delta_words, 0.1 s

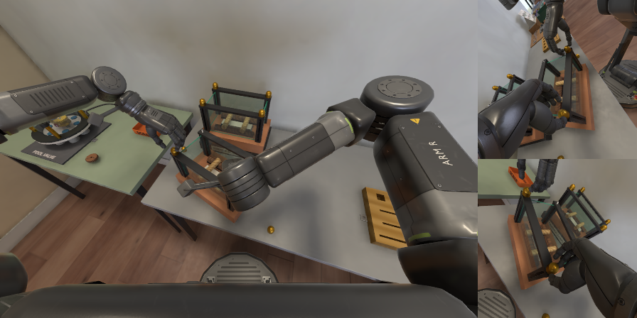R -21 437 241, 0 100 0, -14 0 99, 28, tips 15 26 123, 23 75 125, 4 63 124, -13 66 121, -28 68 109. L -230 409 377, 0 100 0, -99 0 13, 33, tips 15 -23 124, 21 -71 125, 4 -71 125, -13 -71 121, -27 -73 110. Base. Head 0 51. Camera 654, 0 79 62, 100 0 0

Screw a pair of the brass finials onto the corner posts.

R left 3 ccw 14 open 9t500495501i498497500m500509501r500506500l500506500 L left 1 up 1 away 10 ccw 21 open 1t500500500i500500500m500499500r500500500l500500500 B500500500 E501500
